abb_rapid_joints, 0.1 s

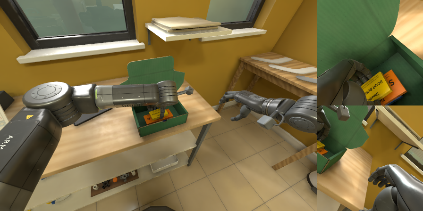R joints 45 81 -32 125 64 -43 26, 502 -294 920, 34 14 -93, 86 35 37, 66, tips 15 6 124, 21 87 125, 4 88 125, -13 88 122, -28 90 109. L joints 100 11 -94 91 55 -93 101, 558 -3 846, -1 0 -100, -93 -36 0, 45, tips 14 -15 124, 21 -76 125, 3 -75 126, -13 -74 122, -28 -72 110. Torso joints 190. Base. Head 0 35. Camera 158 -2 1277, 72 0 -69, 0 -100 0
T_ROB_R: MoveAbsJ [45.3,80.7,-31.8,124.6,64.4,-42.9,26.0], vmax, fine, tool0;
T_ROB_R: g_MoveTo 66.4;
T_ROB_R: Set_thumb [14.8,6.1,124.3];
T_ROB_R: Set_index [20.9,87.3,125.3];
T_ROB_R: Set_middle [4.3,87.7,125.2];
T_ROB_R: Set_ring [-12.6,88.2,121.8];
T_ROB_R: Set_little [-27.8,89.6,109.1];
T_ROB_L: MoveAbsJ [99.6,11.3,-94.4,90.8,54.6,-92.8,100.7], vmax, fine, tool0;
T_ROB_L: g_MoveTo 44.9;
T_ROB_L: Set_thumb [14.2,-15.4,124.3];
T_ROB_L: Set_index [20.8,-75.7,125.1];
T_ROB_L: Set_middle [3.5,-74.9,125.6];
T_ROB_L: Set_ring [-12.7,-74.3,122.0];
T_ROB_L: Set_little [-27.5,-71.9,109.5];
Set_torso [189.8];
Set_base [0.0,0.0,0.0];
Set_head [0.1,35.1];

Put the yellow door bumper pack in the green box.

T_ROB_R: MoveAbsJ [45.8,78.3,-30.8,126.7,60.4,-42.6,29.6], vmax, fine, tool0;
T_ROB_R: g_MoveTo 66.6;
T_ROB_R: Set_thumb [15.1,6.8,124.5];
T_ROB_R: Set_index [20.8,87.1,125.2];
T_ROB_R: Set_ring [-12.6,88.0,121.9];
T_ROB_R: Set_little [-27.5,89.2,109.3];
T_ROB_L: MoveAbsJ [99.7,11.4,-94.2,90.9,54.7,-92.9,100.6], vmax, fine, tool0;
T_ROB_L: g_MoveTo 30.0;
T_ROB_L: Set_thumb [14.2,-25.4,123.3];
T_ROB_L: Set_index [20.8,-71.7,125.1];
T_ROB_L: Set_middle [3.5,-70.9,124.6];
T_ROB_L: Set_ring [-12.4,-72.0,121.1];
T_ROB_L: Set_little [-27.6,-72.4,109.5];
Set_base [0.0,-0.1,0.0];
